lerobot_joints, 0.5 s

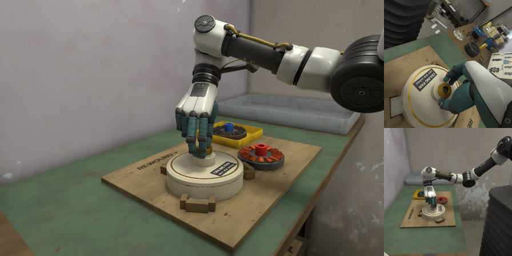R joints 24 34 84 72 -110 -84, 432 -346 101, 0 1 -100, -7 100 1, 40, tips 15 19 125, 24 74 126, 6 74 125, -10 41 66, -21 40 59. Torso joints 455. Base. Camera 231 122 295, 42 -86 -29, -90 -43 -3
{"j1.pos": 24.2, "j2.pos": 33.7, "j3.pos": 84.2, "j4.pos": 72.0, "j5.pos": -109.7, "j6.pos": -84.0, "grip.pos": 41, "thumb_x.pos": 15.1, "thumb_y.pos": 19.2, "thumb_z.pos": 124.6, "index_x.pos": 23.7, "index_y.pos": 73.7, "index_z.pos": 125.6, "middle_x.pos": 5.8, "middle_y.pos": 74.2, "middle_z.pos": 125.4, "ring_x.pos": -10.0, "ring_y.pos": 40.7, "ring_z.pos": 65.9, "little_x.pos": -21.0, "little_y.pos": 39.6, "little_z.pos": 59.2, "t1.pos": 454.7, "forward.pos": 0.0, "left.pos": 0.0, "turn_left.pos": 0.0}

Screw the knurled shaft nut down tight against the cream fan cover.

{"j1.pos": 24.3, "j2.pos": 33.6, "j3.pos": 84.2, "j4.pos": 71.7, "j5.pos": -109.7, "j6.pos": -83.8, "grip.pos": 29, "thumb_x.pos": 15.1, "thumb_y.pos": 25.2, "thumb_z.pos": 124.6, "index_x.pos": 23.7, "index_y.pos": 67.7, "index_z.pos": 125.6, "middle_x.pos": 6.3, "middle_y.pos": 68.0, "middle_z.pos": 125.4, "ring_x.pos": -10.0, "ring_y.pos": 40.7, "ring_z.pos": 65.8, "little_x.pos": -21.5, "little_y.pos": 39.6, "little_z.pos": 58.7, "t1.pos": 454.7, "forward.pos": 0.0, "left.pos": -0.2, "turn_left.pos": 0.0}
